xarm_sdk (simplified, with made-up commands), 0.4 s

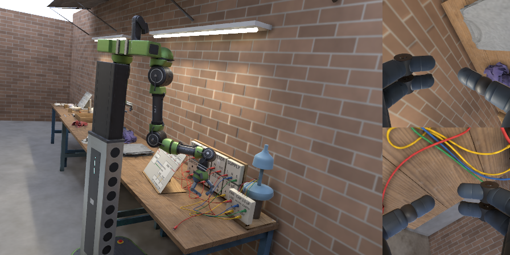R 188 -594 136, 2 -39 -92, 77 -58 26, 24, tips 0 -21 130, 12 20 130, -12 20 130. L 361 505 418, 75 -1 -66, -47 69 -55, 24, tips 0 21 130, 12 -20 131, -12 -20 130. Base. Camera -999 -1569 808, 71 68 -19, 71 -70 13
right.set_servo_cartesian([187.9, -594.5, 135.8, 164.0, 16.9, 48.3])
right.set_gripper_position(164)
right.move_thumb(0.0, -21.2, 129.6)
right.move_index(11.5, 20.2, 130.4)
right.move_middle(-11.5, 20.2, 130.4)
left.set_servo_cartesian([361.4, 504.5, 418.0, -140.0, 30.9, -122.2])
left.set_gripper_position(165)
left.move_thumb(0.0, 21.4, 129.7)
left.move_index(11.5, -20.0, 130.5)
left.move_middle(-11.5, -20.3, 130.3)
base.move(0.0, 0.0, 0.0)

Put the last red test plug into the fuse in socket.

right.set_servo_cartesian([89.8, -616.5, 104.9, 169.2, 14.7, 35.1])
right.move_index(11.5, 20.3, 130.3)
right.move_middle(-11.5, 20.3, 130.3)
left.set_servo_cartesian([361.5, 504.5, 417.9, -139.9, 30.9, -122.2])
left.set_gripper_position(166)
left.move_thumb(0.0, 20.7, 129.4)
left.move_index(11.5, -19.6, 130.6)
